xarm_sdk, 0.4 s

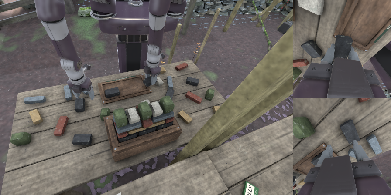R 349 -345 875, 0 0 -100, -30 -95 0, 68. L 287 35 878, 0 1 -100, -92 -40 0, 45. Base. Camera 878 -183 1513, -58 20 -79, 23 97 8
right.set_servo_cartesian([349.4, -345.0, 875.5, -180.0, 0.1, -17.7])
right.set_gripper_position(616)
left.set_servo_cartesian([286.8, 35.0, 878.0, -179.8, 0.8, -66.4])
left.set_gripper_position(408)
base.move(0.0, 0.0, 0.0)

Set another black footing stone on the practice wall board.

right.set_servo_cartesian([359.2, -378.6, 867.4, -179.7, -0.1, -2.9])
left.set_servo_cartesian([232.3, -28.1, 868.2, -179.9, 0.6, -79.7])
left.set_gripper_position(326)
